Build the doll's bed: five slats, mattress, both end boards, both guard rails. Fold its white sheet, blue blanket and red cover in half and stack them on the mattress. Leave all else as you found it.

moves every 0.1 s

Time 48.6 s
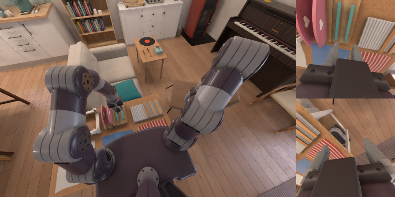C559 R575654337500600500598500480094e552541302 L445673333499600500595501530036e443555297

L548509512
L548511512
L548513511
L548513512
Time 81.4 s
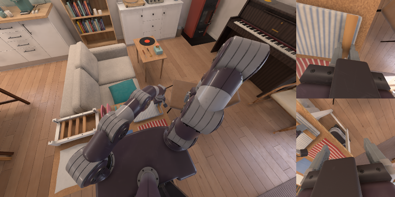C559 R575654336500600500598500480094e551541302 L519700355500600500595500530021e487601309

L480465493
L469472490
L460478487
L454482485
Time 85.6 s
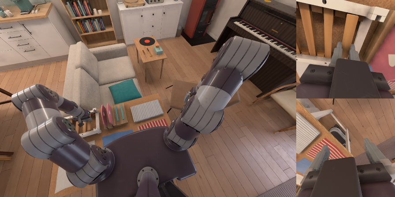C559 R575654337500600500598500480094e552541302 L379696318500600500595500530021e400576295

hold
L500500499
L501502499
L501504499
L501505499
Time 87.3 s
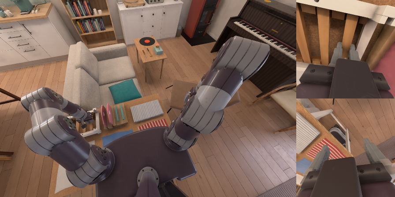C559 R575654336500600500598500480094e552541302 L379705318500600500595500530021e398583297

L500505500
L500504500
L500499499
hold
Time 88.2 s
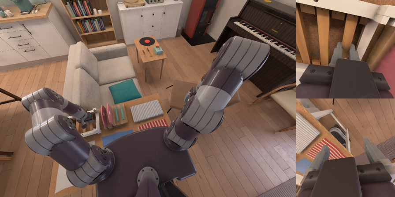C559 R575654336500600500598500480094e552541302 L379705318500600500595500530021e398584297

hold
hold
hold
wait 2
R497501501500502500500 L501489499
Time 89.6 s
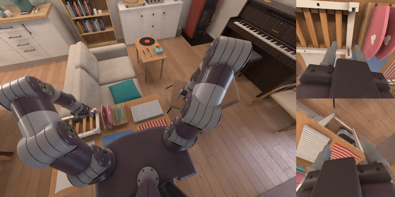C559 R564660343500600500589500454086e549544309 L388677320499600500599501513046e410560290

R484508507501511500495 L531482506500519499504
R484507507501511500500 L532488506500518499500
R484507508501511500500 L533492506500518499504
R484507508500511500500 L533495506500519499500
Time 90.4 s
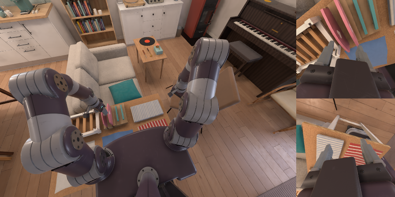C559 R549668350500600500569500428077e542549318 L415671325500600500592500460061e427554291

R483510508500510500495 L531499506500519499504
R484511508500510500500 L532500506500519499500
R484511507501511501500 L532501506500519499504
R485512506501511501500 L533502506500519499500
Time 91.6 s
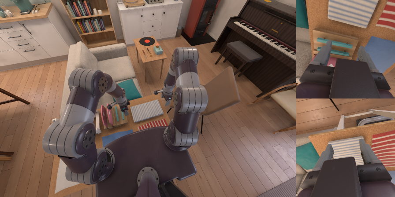C559 R533689358500600499530499405072e533567335 L454684334499600499533500406072e450565303

R498524500 L509537501
R499521499 L504534500
R500515499 L501526500
R500507499 L500515498
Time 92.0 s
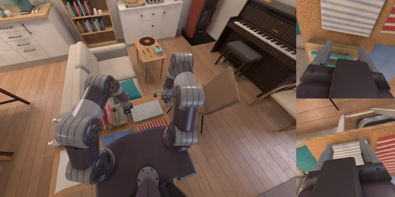C559 R533699359500600499530499405072e533574339 L457698335500600499530500405072e453576309

hold
hold
hold
L499499500
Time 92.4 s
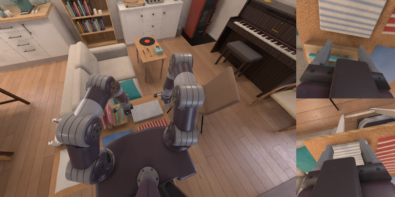C559 R533699359499600500530500405072e533575339 L457699335500600500530500405072e453577309

hold
hold
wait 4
R498502498 L500503499
R498505498 L500507499
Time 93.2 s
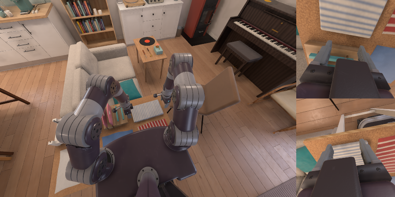C559 R533700359499600500530500405072e533575339 L457700335500600500530500405072e453578310

R497510499 L499510499
R497513499 L499513500
R496514499 L499515500
R496514499 L500514500
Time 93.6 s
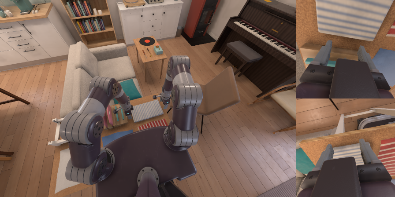C559 R532705359499600499530500405072e532580341 L457706335500600500530500405072e453583312

R497511499 L500511499
R498507498 L499508499
R499503499
hold
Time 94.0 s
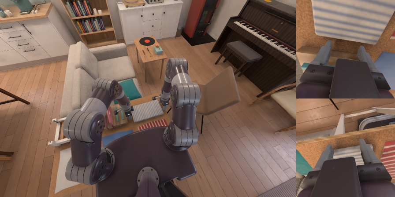C559 R531709358499600499530500405072e531584343 L456709335500600500530500405072e453586313

R499499499 L500499499
hold
hold
R500501499 L500501499
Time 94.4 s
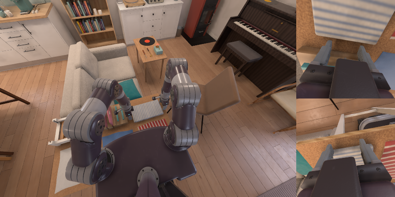C559 R531709359499600500530500405072e531584343 L457709335500600500530500405072e453586313

R500503499 L500503499
R499504499 L500504499
R499503499 L500504499
R499503499 L500504499
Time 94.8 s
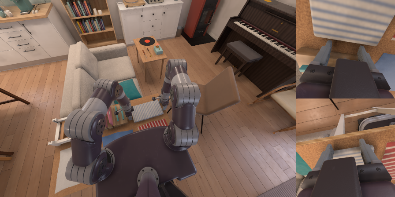C559 R531711358499600500530500405072e531585343 L457711335500600500530500405072e453588313

R499504499 L500504499
R499504499 L500504499
R499503499 L500503499
L500501500
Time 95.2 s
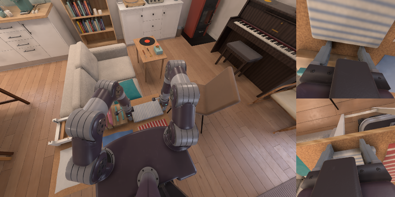C559 R530713359499600500530500405072e531587344 L457713335500600500530500405072e454589314

hold
hold
hold
R499500499 L500499499
R498500498 L501499499
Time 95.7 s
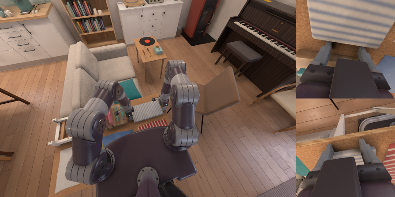C559 R530713359499600500530500405072e531588344 L457713335500600500530500405072e454590314

L502500499
R497499498 L502500500
R497499498 L502499500
R497499498 L502499500
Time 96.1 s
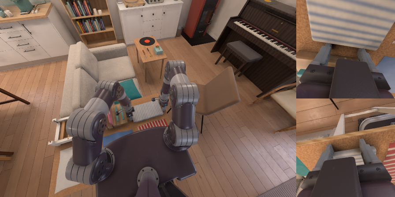C559 R530713358500600500530500405072e530588344 L458713335500600500530500405072e454590314

R496499498 L503499500
R497499498500500500500
hold
L502499501
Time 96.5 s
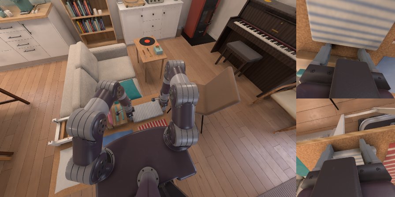C559 R529713358500600500530500405072e530588344 L458713335499600500530500405072e455590314

hold
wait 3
R497497498 L502497501
R497493498 L502492501
R497487498 L502487501
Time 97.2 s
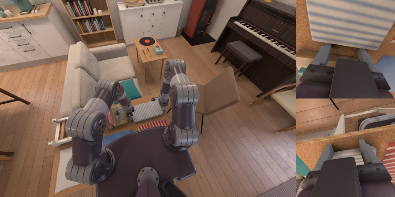C559 R529712358500600500530500405072e530586343 L458712335499600500530500405072e455589313

R497482498 L502482501
R497479498 L502479500
R497478498 L502478501
R497478498 L502478501
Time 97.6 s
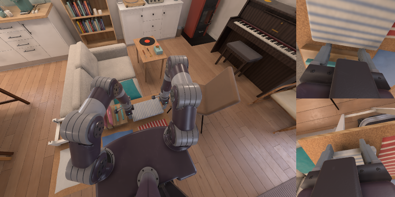C559 R530703358500600500530500405072e530579341 L458703335499600500530500405072e454582311

R497479498 L502478501
R497481498 L502481500
R497485498 L502485500
R497490498 L502490501
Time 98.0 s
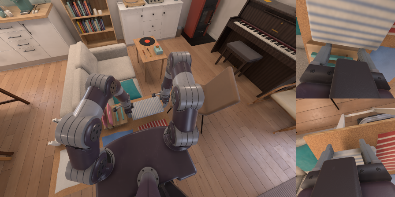C559 R530697358500600500530500405072e530573338 L458697335499600500530500405072e454575309

R497495498
L502498500
hold
hold
R496494498 L501494500
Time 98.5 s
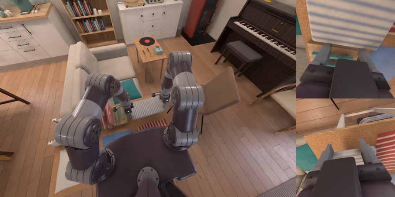C559 R529696358500600500530500405072e530572337 L458696335499600500530500405072e454575308

R495486497 L500486500
R493476496 L498476499
R490467495 L495466498
R486463495 L490463497
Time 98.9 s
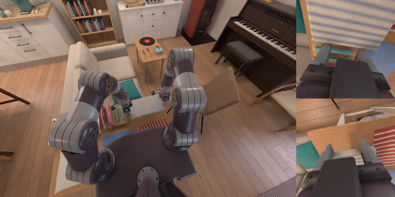C559 R528687358500600500530500405072e529564332 L456687335499600500530500405072e452567304

R481466494 L485466496
R475472494 L477471495
R469477493 L469476494
R465482492 L463482492
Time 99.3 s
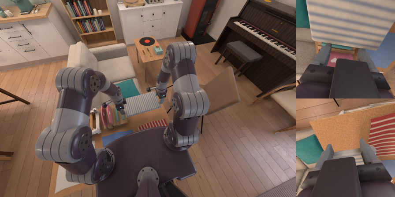C559 R518675356500600500530500404072e523555325 L446674333500600500530500405072e445557297

R464486492 L460486491
R463488492500500500500 L459489490
R460491491 L459493490500500500500
R458494490 L461496490
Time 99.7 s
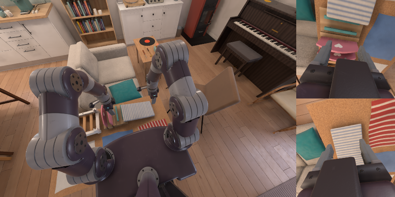C559 R502670353501600500529500404072e515552320 L429670330500600501530500405072e435554293

R458498489 L461498490
R458499490 L461498490
R457499489 L461499490
R457499489 L462499490
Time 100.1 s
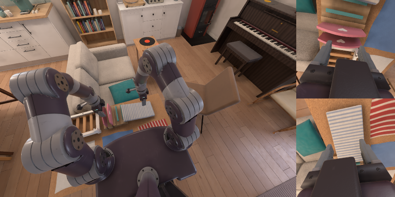C559 R484669349501600500529500404072e505553317 L413669326501600500530500405072e426554291

R457500489 L462499490
R462500491 L467499491
R469500492 L474499493
R481499495 L484499495
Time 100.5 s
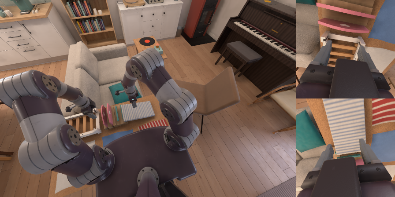C559 R468669345501600500530500404072e496556314 L399669323500600500530500405072e419555289

R492499497 L494499497
L500499499
hold
L501500499500500500500
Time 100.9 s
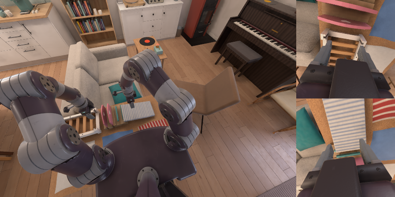C559 R466669344500600500530500404072e495557314 L397669323500600500530500405072e418555289

hold
hold
R508502501500500501500 L507499501500500501500
R517505503500500502500 L515499503499500502500
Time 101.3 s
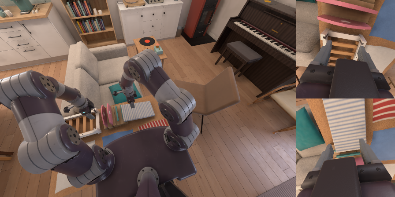C559 R467670344500600500530500404072e496557314 L398670323500600500530500405072e419555289

R527508506499500504500 L523499505498500504500
R533511508499500505500 L529499507498500505500
R536512508498500505500 L532499508499500505500
R536512508498500504500 L532500507499501505500
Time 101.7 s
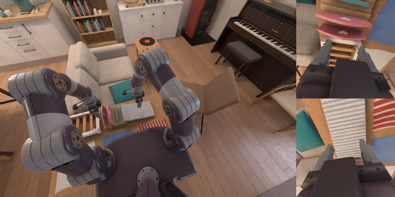C559 R477674347494600498530500405072e503557319 L408670326494600498530500405072e427554291

R535512507499500504500 L531500506498501505500
R535513507499501504500 L530500507498500505500
R535512508499501505500 L530500508499500505500
R534512508499500505500 L530500507499500505500
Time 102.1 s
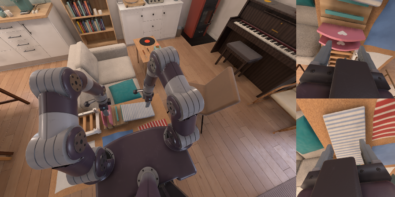C559 R494680351486599496529500404072e513561325 L422670329485599495529500404072e437555294

R534513508499500504500 L529502506499500504500
R533514507499500504500 L526506505498501504500
R528518506499500503500 L521514504
R522523504500500502500 L517520503500500501500
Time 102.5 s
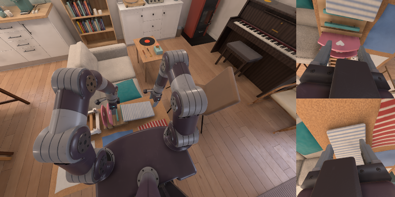C559 R508687355480598493529500404072e524567331 L433673332479597493529499404072e444559298

R514529503500500501500 L513526503
R509533501 L510528501
R505529500 L507524500
R503521499 L504517500
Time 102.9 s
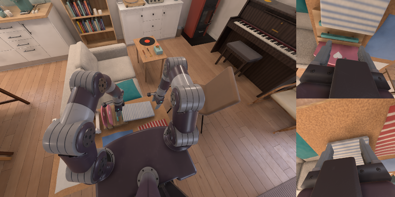C559 R513700355478597493529499404072e527579336 L438685333478597493529499404072e448567304

R501510499 L502508499
hold
hold
hold
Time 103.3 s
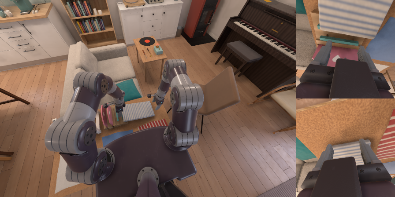C559 R513703356479597493529500404072e527581337 L439687333479597493529500404072e448569305

hold
R499503499 L499504499
R497507498 L499508499
R496511497 L498512499
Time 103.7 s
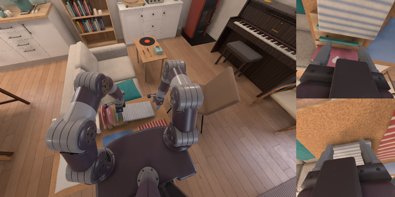C559 R512705355479597493529500404072e527583337 L438689333479597493529500404072e448570306

R495513497 L498515499
R495512498 L498513499
R497509498 L498509499
R499504499 L499504499
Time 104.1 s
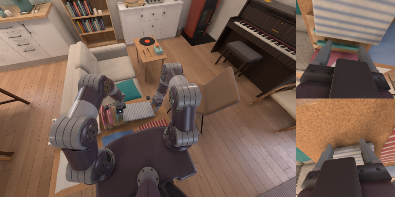C559 R511710355479598493529500404072e525587338 L438694333479597493529500404072e448575308

hold
hold
R499499499
R499500499 L500501499
